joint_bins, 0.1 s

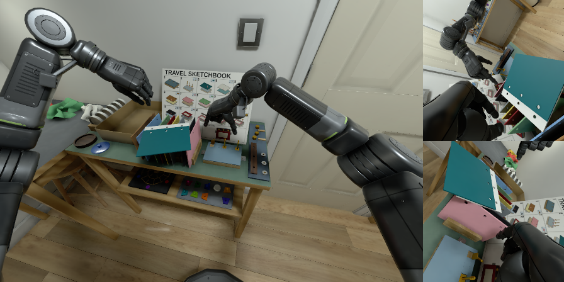R joints 95 20 -66 82 81 -72 -14, 593 8 934, 16 -5 -99, 34 94 1, 72, tips 15 -12 123, 15 106 124, 6 43 75, -10 40 66, -22 39 60. L joints 94 44 -41 76 101 -97 -71, 582 257 1040, 42 -6 -91, 14 99 0, 1, tips 15 -35 125, 16 -58 126, 7 -44 74, -10 -41 66, -22 -39 60. Torso joints 174. Base. Head 4 33. Camera 173 7 1259, 73 6 -68, 7 -100 -1

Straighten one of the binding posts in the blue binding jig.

128 126 128 124 129 128 125 171 128 136 129 128 125 129 128 128 128 128 128 128 128 128 128 128 128 128 128 128 128 128 3 128 128 128 128 128 128 128 128 128 128 128 128 128 128 128 128 128 128 128 128 128
